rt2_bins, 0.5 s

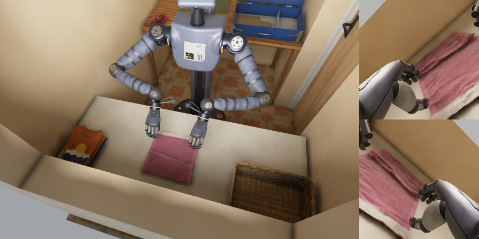R 544 -117 72, 26 4 -96, 95 13 27, 48, tips 14 16 124, 21 78 125, 4 79 126, -13 79 122, -28 81 109. L 553 102 71, 28 -4 -96, -95 13 -28, 48, tips 14 -15 124, 21 -78 125, 4 -79 125, -13 -79 122, -28 -81 110. Base. Camera 1093 234 1110, -53 -20 -82, -27 96 -6

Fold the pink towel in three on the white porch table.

0 112 130 136 124 151 128 113 129 126 128 128 129 128 128 129 128 128 129 128 129 129 128 106 127 136 131 153 128 113 129 129 128 128 127 128 128 127 128 128 127 128 129 127 128 128 128 128
